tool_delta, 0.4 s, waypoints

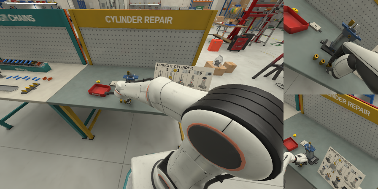R -95 563 520, 1 100 6, 12 -6 99, 3, tips 21 49 176, 22 83 178, 9 64 89, -15 61 80, -31 59 72. Base. Camera 589, 0 69 73, 100 0 0

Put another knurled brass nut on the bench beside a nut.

R499500500500500500501t500499500i500501500m500500500r500500500l501500500 B500500500
